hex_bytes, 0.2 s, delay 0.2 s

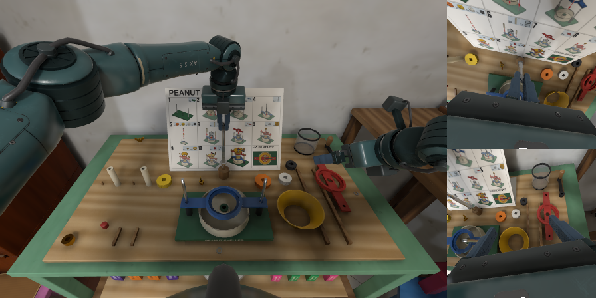R 286 316 346, -13 74 67, 98 0 19, 110. L 0 318 487, 0 99 14, 100 0 -2, 7. Base. Head 0 40. Camera 550, 0 64 77, 100 0 0

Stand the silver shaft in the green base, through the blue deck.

8008008008008008000007CC7FF6AF800800800F42800800800800800
